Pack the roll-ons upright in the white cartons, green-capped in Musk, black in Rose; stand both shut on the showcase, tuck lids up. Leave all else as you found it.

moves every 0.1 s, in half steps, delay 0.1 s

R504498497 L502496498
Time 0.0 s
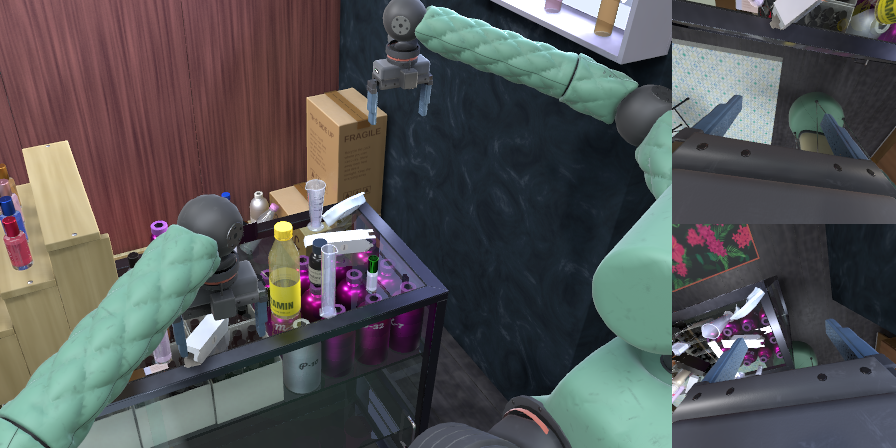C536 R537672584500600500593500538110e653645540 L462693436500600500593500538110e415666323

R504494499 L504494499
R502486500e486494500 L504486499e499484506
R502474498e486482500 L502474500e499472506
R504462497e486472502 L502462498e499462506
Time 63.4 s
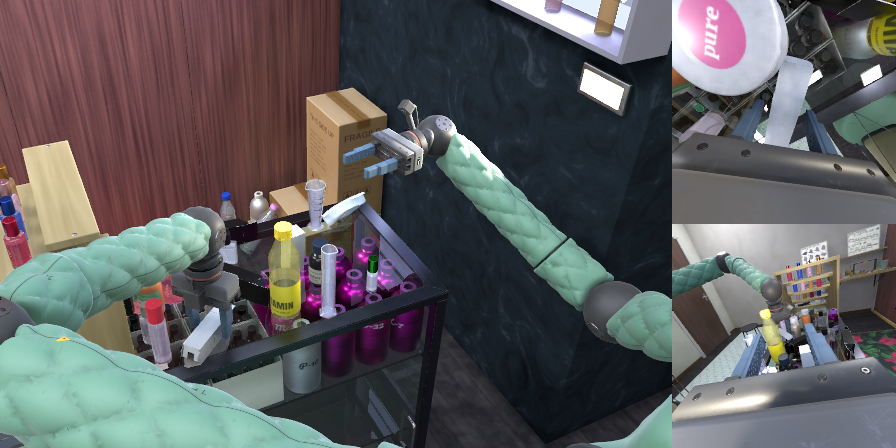C536 R514675539420500440440500580056e640722488 L449727475501600499593499462056e421623361

L502510498
hold
hold
L502496500500500500474
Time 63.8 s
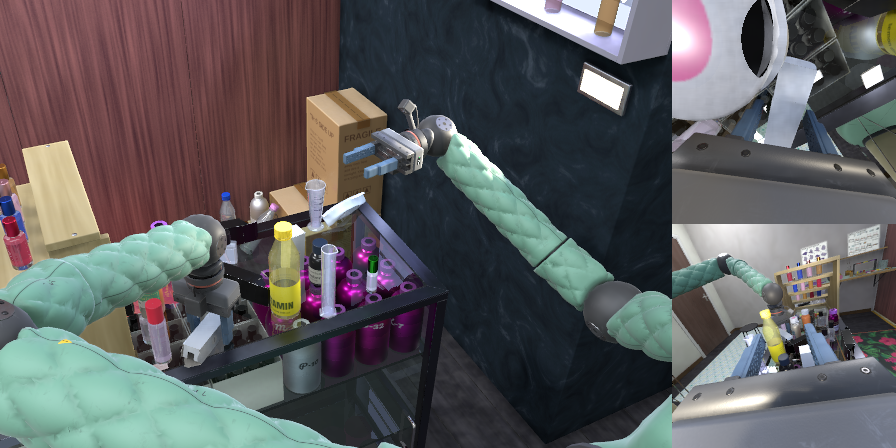C536 R514675539420500440440500580056e640722488 L449729475501600499593499462056e420624361

hold
hold
hold
hold
hold
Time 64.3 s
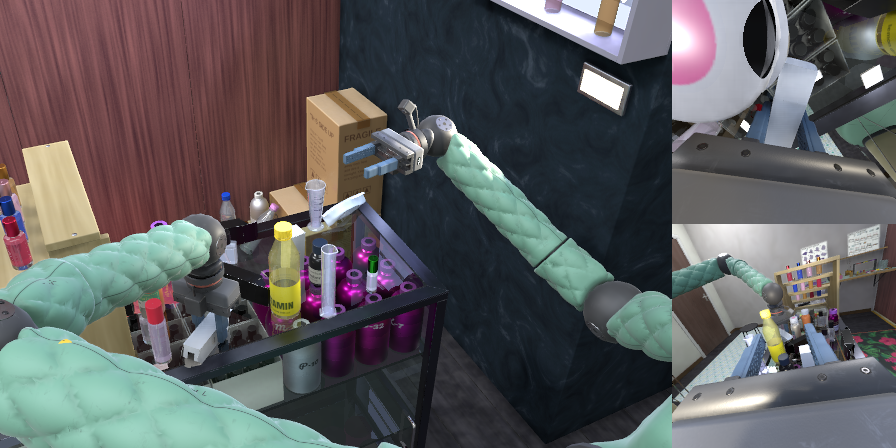C536 R514675539420500440440500580056e640722488 L449729475501600499593499462034e420624361

L502496498500500502495
hold
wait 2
L504484499
L504470497
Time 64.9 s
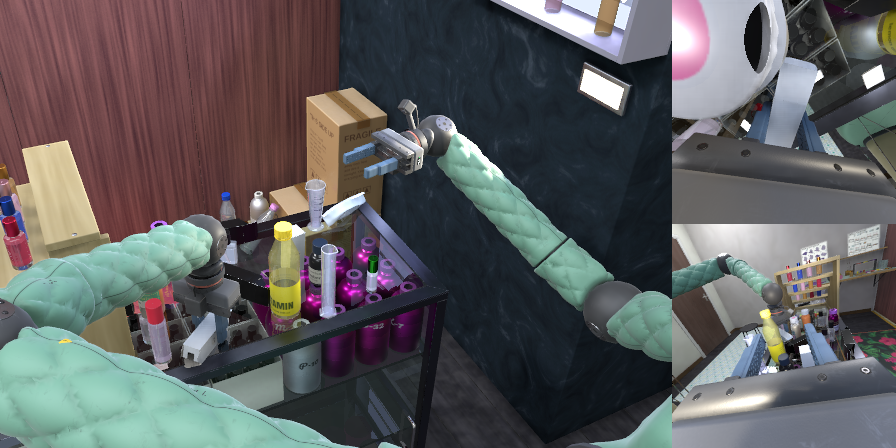C536 R514675539420500440440500580056e640722488 L449728475500600499593500462034e420623361

L505444493e502486500
L506424489e503474493
L506402489e505464489
L508394489e504468487
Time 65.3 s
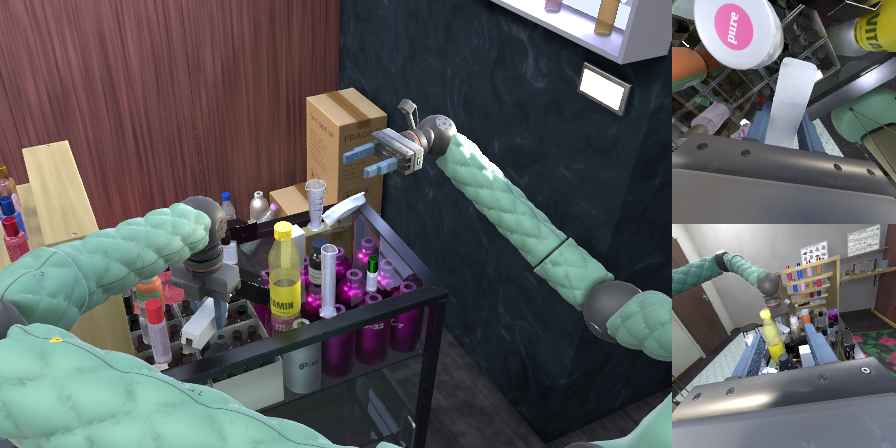C536 R514675539420500440440500580056e640722488 L449714473500600500593500462034e420617356

L509394491502504500500e504468487
L509398493506510499500e504472485
L512416498510520503500
L513432506519532505500
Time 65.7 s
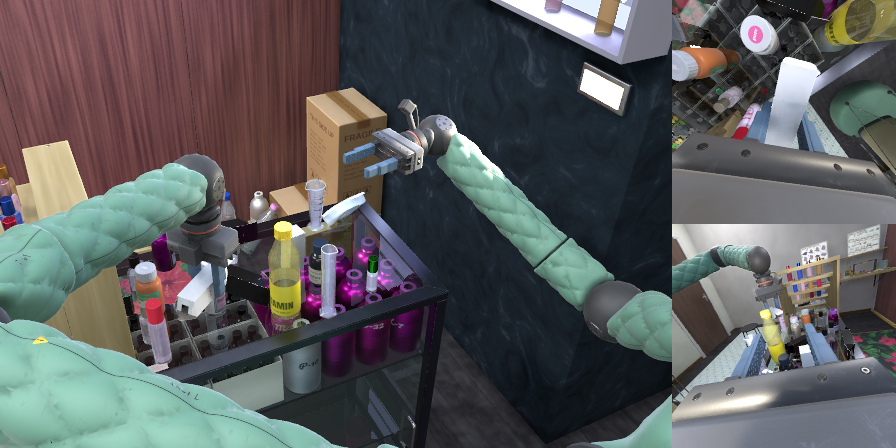C536 R514675539420500440440500580056e640722488 L451694472500600504589502455034e421610349

L514448516525546508500
R502496498500500500465 L517460522532556512500e493510481
R497490492506500499500 L518468524535558517500e493510481
R492484485514500496500 L518468524535558521500e493512481
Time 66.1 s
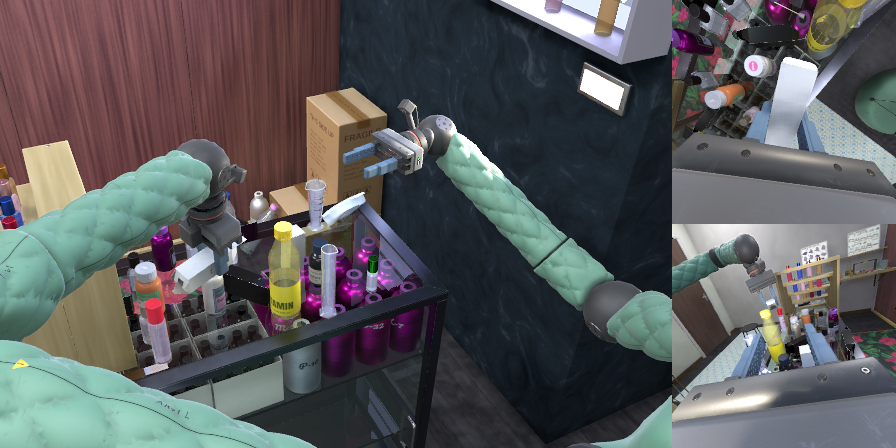C536 R513675539420501440440499580038e640721488 L454685476497596526566522428034e419611342

R480470471527498490500 L518466524534556523500e493514483
R470458458538498486500 L520464523534556527500e494516485
R460446447548494483500 L520464523533554532500e494514487
R457442441554492480500 L518464524533552536500e497510490
